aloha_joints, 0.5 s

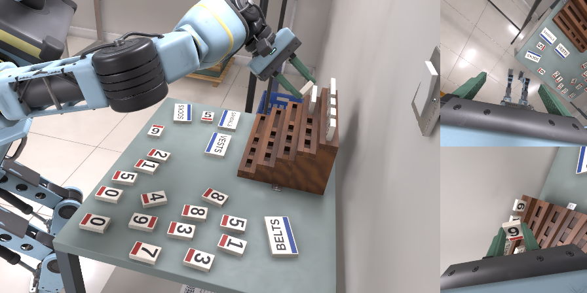R joints 145 31 -101 82 58 -81 -41, 723 -259 235, 71 -36 -61, -70 -21 -68, 33. L joints 167 24 -94 73 -53 115 -125, 474 154 384, 0 0 -100, 0 -100 0, 110. Torso joints 330. Base. Camera 356 -959 594, 22 79 -58, 97 -21 8
[2.922, 0.427, -1.639, 1.268, -0.927, 2.011, -2.176, 1.00, 2.532, 0.544, -1.769, 1.432, 1.015, -1.421, -0.722, 0.30, 0.330, 0.000, 0.000, 0.000]

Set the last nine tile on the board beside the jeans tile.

[2.921, 0.427, -1.640, 1.269, -0.927, 2.009, -2.176, 1.00, 2.516, 0.348, -2.031, 1.354, 0.811, -1.267, -1.336, 0.21, 0.331, 0.000, 0.000, 0.000]
